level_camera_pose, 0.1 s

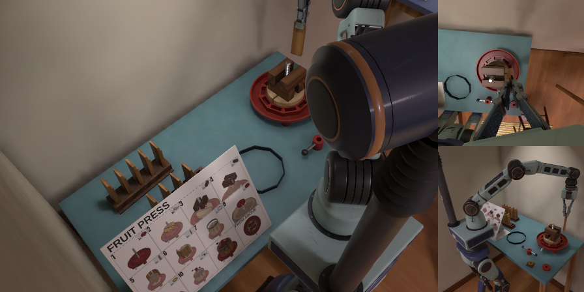R 204 833 1043, -1 100 0, 48 1 88, 8. Base. Camera 1919, -5 82 57, 100 7 0
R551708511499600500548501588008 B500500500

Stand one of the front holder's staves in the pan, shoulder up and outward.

R553723513499600501548500588000
